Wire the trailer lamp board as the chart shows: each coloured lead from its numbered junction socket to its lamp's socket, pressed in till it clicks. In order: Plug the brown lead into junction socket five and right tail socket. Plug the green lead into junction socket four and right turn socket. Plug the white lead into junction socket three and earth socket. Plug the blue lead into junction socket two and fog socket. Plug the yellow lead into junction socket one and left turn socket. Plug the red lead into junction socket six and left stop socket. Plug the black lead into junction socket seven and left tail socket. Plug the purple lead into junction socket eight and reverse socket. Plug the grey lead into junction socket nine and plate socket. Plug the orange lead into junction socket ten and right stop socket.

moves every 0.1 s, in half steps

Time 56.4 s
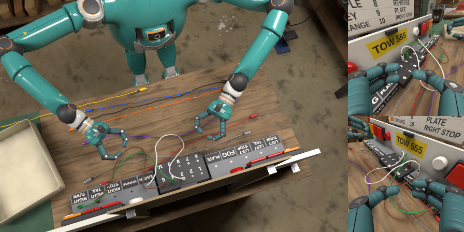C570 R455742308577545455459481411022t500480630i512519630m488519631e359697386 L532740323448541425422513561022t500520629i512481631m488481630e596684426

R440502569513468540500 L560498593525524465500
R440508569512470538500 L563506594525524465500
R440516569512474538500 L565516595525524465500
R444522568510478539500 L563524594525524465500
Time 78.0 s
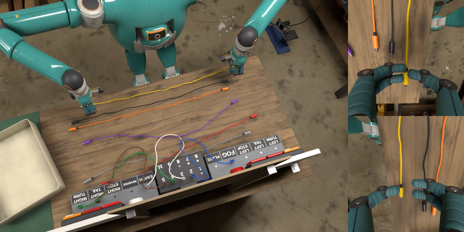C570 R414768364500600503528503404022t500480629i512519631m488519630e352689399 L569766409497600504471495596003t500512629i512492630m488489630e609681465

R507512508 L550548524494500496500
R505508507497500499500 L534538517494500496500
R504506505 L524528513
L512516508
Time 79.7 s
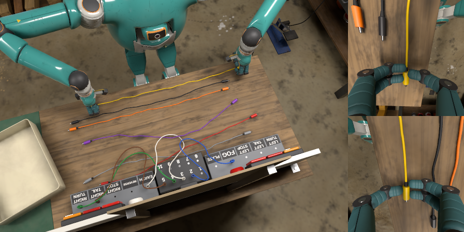C570 R415779366500600499524499403010t500486628i512513629m488513630e353691397 L578775414500600501472499596003t500512629i512492630m488489630e611686473

Ri500496501m500502501
Rt500501500i500499500m500499500
Rt500506498i500498499m500496499 L499498498
Rt500509496i500496498m500494497
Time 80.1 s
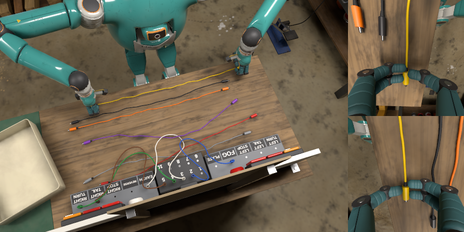C570 R415779366500600499524499403009t500486628i512511629m488513629e353691397 L578775414500600501472499596003t500512629i512492630m488489630e611686473

Rm500494498
Rt500506497i500495498m500494498
R499506503t500508497i500493498m500492498 L500496500
R499492503t500514492i500488495m500487494 L500482500
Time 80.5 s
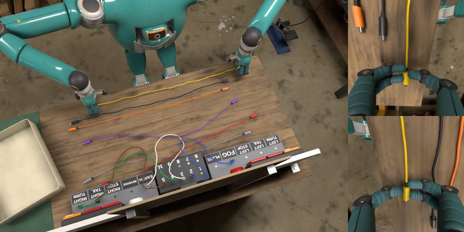C570 R415779366500600499524499403006t500488627i512511628m488512628e353692397 L578775414500600501472499596003t500512629i512492630m488489630e611686474

R499474503502500499500t500516490i500486493m500486493 L501466497
R506454493501502487500t500517489i500485492m500485492 L503456490497498503500
R518444485505504473500 L507454478494494507500
R535444474509504460500m500484492 L511458462490490514500
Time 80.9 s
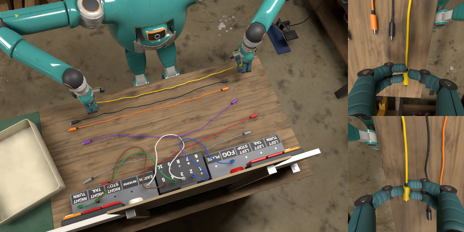C570 R417770365509600501522499403004t500489627i512510629m488511629e351689402 L579766412498600498470501595003t500512629i512492630m488489630e610686477

R553446463509506450500 L515462443487486518500
R567450452507510444500 L518466434484484521500
R575450444503516444500 L521466430480484522500
R580456439498520448500 L522466428478482521500
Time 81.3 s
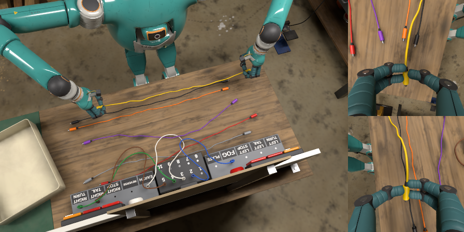C570 R431758355547588503514496401004t500489628i512510629m488511630e351688403 L582758398484598485459507591003t500512629i512492630m488489630e610685477

R582462433496524450500 L520468428477482519500
R585468430495530453500 L520468428477480519500
R589474429496536455500e522504462 L522468428476480522500
R591478434497536456500e528510454 L524470427475478520500
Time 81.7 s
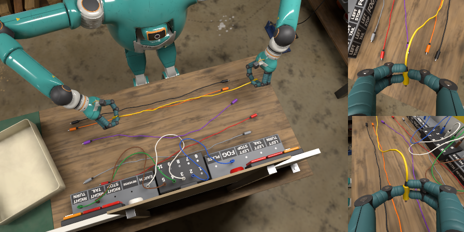C570 R450751340573567488490492401004t500489628i512510629m488511630e354690396 L586751382473590467444514582003t500512629i512492630m488489630e610685474

R593478436497538456500e529516451 L524470427475478520500
R592482443500538455500e532524448 L522472428473476519500
R591478447500536455500 L524476427472476517500
R592478449501534457500 L523478425472474517500
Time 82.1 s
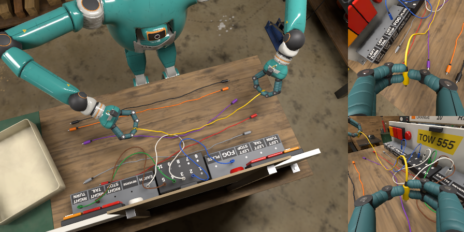C570 R470745326584541465462499407004t500489628i512510629m488511630e362695384 L592745365469578445429520568003t500512629i512492630m488489630e610685471

R590476450502534459500 L524480427474472516500e499498475
R593476446500534460500 L523482425471470515500e498498473
R594476444498536465500 L523486423470470516500e497498469
R597482440494538472500 L523492423468468516500
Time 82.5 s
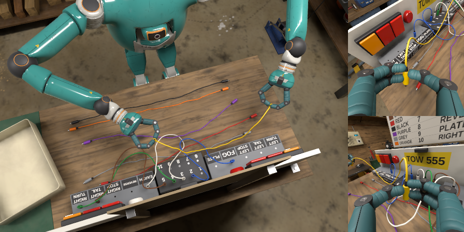C570 R489739313581517444442513419004t500489628i512510629m488511630e376702370 L597740348475561425414522547003t500512629i512492630m488489630e610685464

R600484437492540479500 L523492423465464515500
R599494438491542488500 L522500428467464514500
R596500441490544497500 L520506433467464514500
R590506450489546504500 L518512438467464514500
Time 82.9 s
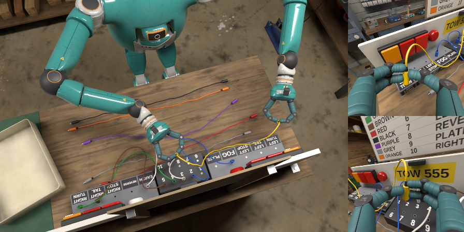C570 R507737301565507424424515437004t500489628i512510629m488511630e404707358 L602739334489541410404521521003t500512629i512492630m488489630e609686454

R583510454488548509500 L518516444466466513500
R573516462492550512500 L516524451467466510500
R564524470494550513500 L514530458469468509500
R553530481494548513500 L511534466471470509500
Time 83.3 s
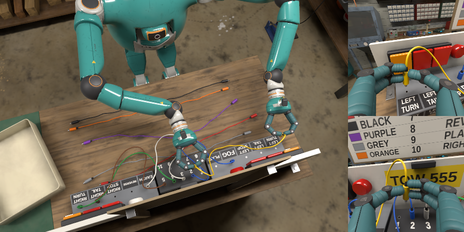C570 R524740290529505404404505471004t500489628i512510629m488511630e437713358 L606743321513516402401512489003t500512629i512492630m488489630e606692440

R540536487496544512500 L510536475474472505500
R528540496497536510500 L504534482480476503500
R521540499496528508500 L501532487486482503500
R515536499498520505500 L499528492490486502500
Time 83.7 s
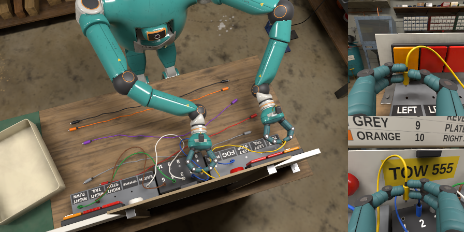C570 R529748288502503400400497498004t500489628i512510630m488511630e460722368 L608750317529502404405506471003t500512629i512492630m488489630e602701429

R509534501498514505500 L500524496494490500500
R504532500 L499528498
R503530501498502501500 L499528498498498501500
R502520499 L500522500
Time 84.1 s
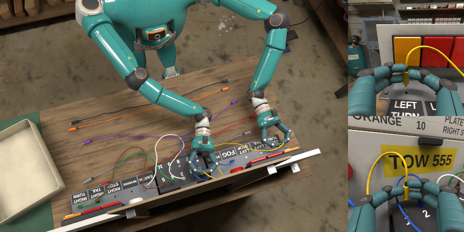C570 R530754288495502400400495505004t500489628i512510630m488511630e468729375 L609755316534499406406505466003t500512629i512492630m488489630e600707425

hold
R500500500
hold
R498500501
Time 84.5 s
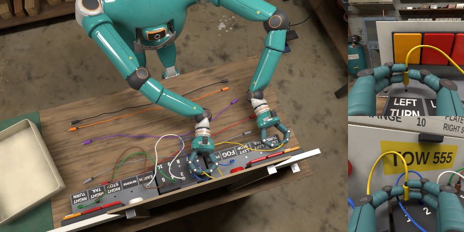C570 R530756288495502400400495505004t500489628i512510630m488511630e469730375 L608757316534498406406505466003t500512629i512492630m488489630e600708425

R495500504501498504500
R492502507502498506500 L500500500
R493508505
R499516503 L500502500
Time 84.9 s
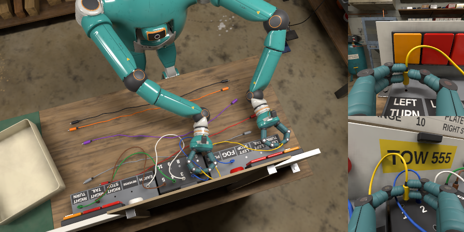C570 R529757288496503400400492504004t500489628i512510630m488511630e466729373 L608757316534498406406505466003t500512629i512492630m488489630e600708425

R510514505 L500504500
R522506507 L500502500503500501500
R526502507 L499500498
R526500507 L500500500
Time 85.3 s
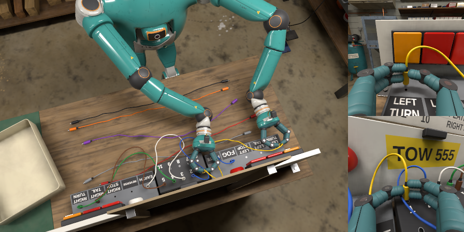C570 R532759290496502400400492504004t500489628i512510630m488511630e471731378 L608757316534500406406505466003t500512629i512492630m488489630e600707425

R517500506 L500504500
R505500502
R490498495
R479496491
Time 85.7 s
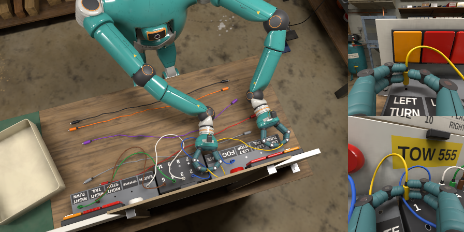C570 R534759290496503400400492504004t500489628i512510630m488511630e473732379 L609758316534500406406505466003t500512629i512492630m488489630e600708425

R479496491 L499502498
R486500492 L499504498
R494504496 L500506500
R497506499 L500510500
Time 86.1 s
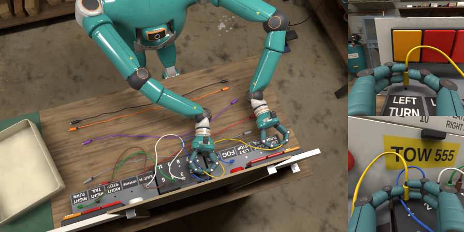C570 R531759288496503400400492504004t500489628i512510630m488511630e469731376 L608758316534500406406505466003t500512629i512492630m488489630e600708425

R500512500503500501500 L500516500
R500518500 L498518501
R500522500506500500500 L500522500
R501528502508500499500 L500528500503500501500
